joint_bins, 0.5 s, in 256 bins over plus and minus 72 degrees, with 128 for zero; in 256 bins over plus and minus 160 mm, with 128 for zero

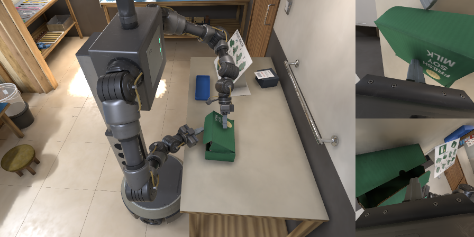R joints 12 31 -93 107 39 -11 -147, 329 -2 886, 65 72 -25, -68 69 25, 0. L joints 62 27 -96 103 -39 -19 -31, 453 20 909, 11 -57 -82, 0 82 -57, 0. Torso joints 878. Base. Camera 368 -776 1821, -14 66 -74, 99 15 -5

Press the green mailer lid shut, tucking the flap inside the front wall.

128 123 129 110 133 149 124 1 127 128 128 128 129 127 128 1 128 128 128 128
